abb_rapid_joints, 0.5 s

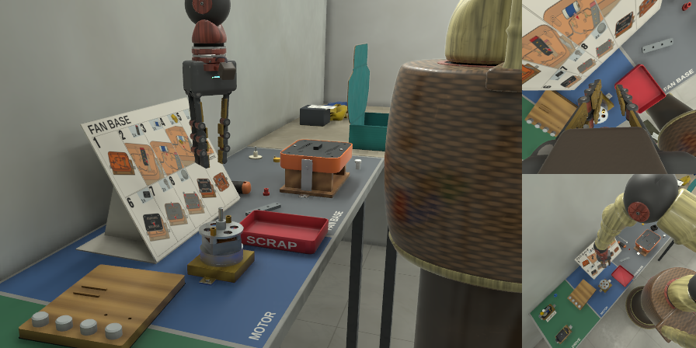R joints -22 22 41 95 -1 23 52, 499 184 175, 0 -1 -100, -49 -87 1, 30. Torso joints 413. Base. Camera -88 995 414, 49 -83 -27, -86 -51 0
MoveAbsJ [-21.5,21.6,40.6,95.0,-0.7,22.7,51.6], vmax, fine, tool0;
g_MoveTo 30.4;
Set_torso [413.1];
Set_base [0.0,0.0,0.0];

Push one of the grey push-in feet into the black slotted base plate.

MoveAbsJ [-33.3,28.4,36.7,85.9,0.5,28.5,62.3], vmax, fine, tool0;
